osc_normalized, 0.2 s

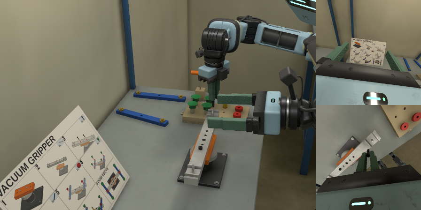R 481 -125 211, -1 -1 -100, -63 -78 1, 11. L 472 370 437, 99 -15 -8, -16 -98 -9, 110. Base. Camera 487 1050 825, 14 -86 -48, -99 -14 -5

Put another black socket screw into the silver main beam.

[0.060, 0.282, -0.043, 0.005, 0.004, 0.415, 1.00, 0.000, 0.000, 0.000, 0.000, 0.000, 0.000, -1.00, 0.000, 0.000, 0.000]
